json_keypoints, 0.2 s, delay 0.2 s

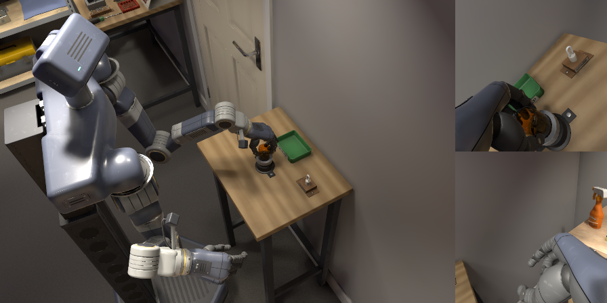R 262 -389 241, 63 36 -69, 61 -78 15, 19, tips 15 23 124, 16 71 125, 6 44 74, -10 40 66, -21 39 60. L 510 1 82, 0 0 -100, -99 12 0, 33, tips 15 -23 124, 21 -72 126, 3 -70 126, -13 -63 121, -28 -65 109. Base. Camera 171 -856 1197, 15 63 -76, 93 -35 -10
{"right": {"points": [187.0, -432.2, 323.6, 250.6, -373.9, 238.0, 274.1, -403.9, 243.7], "thumb": [15.3, 23.5, 124.0], "index": [15.5, 70.5, 125.5], "middle": [6.4, 43.6, 74.3], "ring": [-9.8, 40.2, 66.1], "little": [-21.3, 39.1, 59.7]}, "left": {"points": [509.7, 0.4, 202.2, 484.0, 3.8, 82.1, 536.3, -2.3, 82.3], "thumb": [15.0, -23.5, 124.1], "index": [20.8, -72.3, 126.0], "middle": [2.9, -69.8, 125.8], "ring": [-12.5, -62.6, 121.4], "little": [-27.6, -64.8, 109.0]}, "base": [0.0, 0.0, 0.000]}

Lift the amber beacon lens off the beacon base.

{"right": {"points": [242.5, -379.7, 302.9, 292.6, -312.0, 215.0, 322.4, -340.0, 220.1], "thumb": [15.4, 21.7, 124.1], "index": [15.3, 72.5, 125.7], "middle": [6.4, 43.6, 74.7], "ring": [-9.9, 40.9, 65.8], "little": [-21.0, 39.7, 59.5]}, "left": {"points": [509.9, 0.7, 206.1, 491.7, 3.1, 86.0, 529.3, -1.3, 86.1], "thumb": [17.1, -49.4, 116.1], "index": [20.4, -51.3, 120.0], "middle": [3.9, -58.8, 121.8], "ring": [-12.6, -62.5, 121.4], "little": [-27.5, -64.7, 109.0]}, "base": [-0.1, 0.1, 0.000]}
